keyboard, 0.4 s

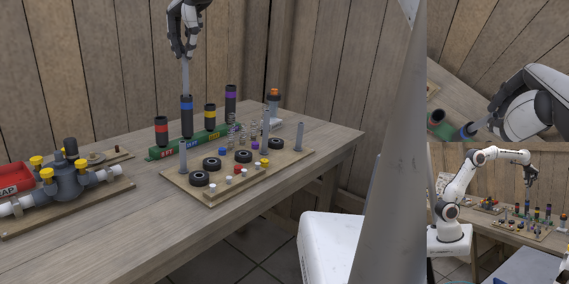R -85 128 938, -1 100 3, -70 -3 72, 8, tips 22 50 176, 34 78 178, 9 80 178, -14 61 79, -31 59 72. Base. Camera 1218, 0 41 91, 100 -1 0

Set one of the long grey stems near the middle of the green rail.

> f67 x8
